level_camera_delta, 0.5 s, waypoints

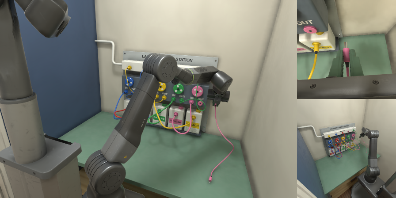R 419 358 929, 23 77 60, 94 0 -35, 11. Base. Camera 663, 1 35 94, 100 -4 0

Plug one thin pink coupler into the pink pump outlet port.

R450530539500500500489 B500500500
